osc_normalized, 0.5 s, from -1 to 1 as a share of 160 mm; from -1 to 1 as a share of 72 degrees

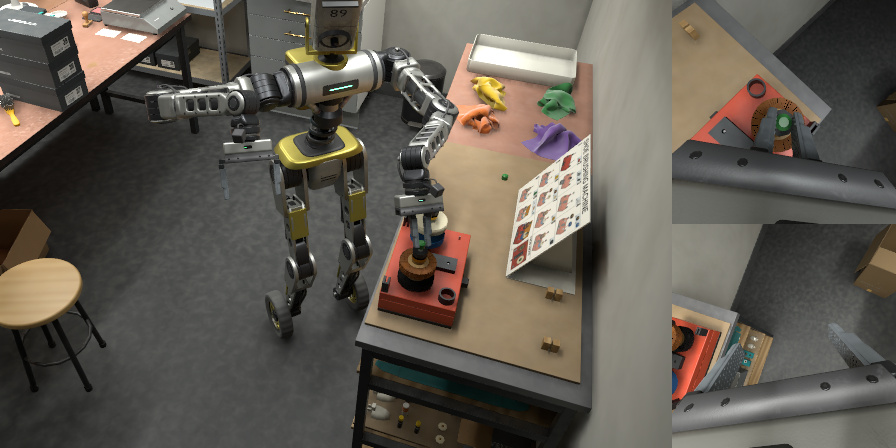R 441 -399 351, 55 -15 -82, -26 -97 0, 110. L 656 -40 233, 56 -13 -82, -23 -97 0, 20. Base. Camera 1479 -720 1232, -65 35 -67, 44 90 3

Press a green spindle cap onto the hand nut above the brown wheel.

[0.000, 0.000, 0.000, 0.000, 0.000, 0.000, -1.00, 0.003, 0.000, -0.084, 0.000, 0.000, 0.000, 0.99, 0.000, 0.000, 0.000]
